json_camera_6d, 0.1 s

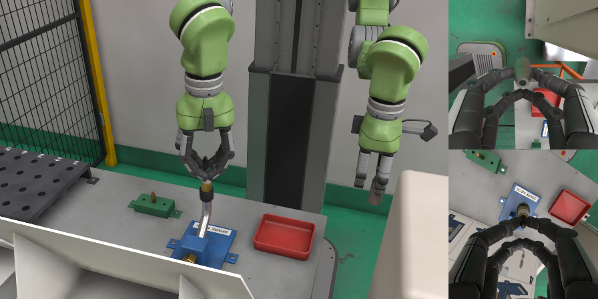R -31 32 760, 0 84 54, 98 -10 14, 4, tips 19 -9 146, 18 10 146, -18 4 146, -18 -6 145. L 277 62 828, 1 84 54, -32 51 -80, 19, tips 18 16 145, 18 -19 145, -18 -4 145, -18 5 145. Base. Camera 627, -1 -84 -54
{"right": {"position": [-0.031, 0.032, 0.760], "rotation": [-0.173, -0.532, 0.829, 0.985, -0.096, 0.144], "gripper": 0.004, "thumb": [0.019, -0.009, 0.146], "index": [0.018, 0.010, 0.146], "middle": [-0.018, 0.004, 0.146], "ring": [-0.018, -0.006, 0.145]}, "left": {"position": [0.277, 0.062, 0.828], "rotation": [0.947, 0.167, -0.274, -0.321, 0.513, -0.796], "gripper": 0.019, "thumb": [0.018, 0.016, 0.145], "index": [0.018, -0.019, 0.145], "middle": [-0.018, -0.004, 0.145], "ring": [-0.018, 0.005, 0.145]}, "base": [0.000, 0.000, 0.000]}

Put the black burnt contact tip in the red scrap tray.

{"right": {"position": [-0.023, 0.029, 0.763], "rotation": [-0.615, -0.424, 0.664, 0.788, -0.333, 0.518], "gripper": 0.000, "thumb": [0.018, 0.011, 0.135], "index": [0.018, -0.019, 0.129], "middle": [-0.018, -0.025, 0.126], "ring": [-0.018, 0.022, 0.127]}, "left": {"position": [0.278, 0.062, 0.828], "rotation": [0.947, 0.167, -0.275, -0.321, 0.512, -0.796], "gripper": 0.004, "thumb": [0.018, -0.017, 0.126], "index": [0.017, 0.029, 0.109], "middle": [-0.018, 0.039, 0.106], "ring": [-0.018, -0.039, 0.106]}, "base": [0.000, 0.000, 0.000]}
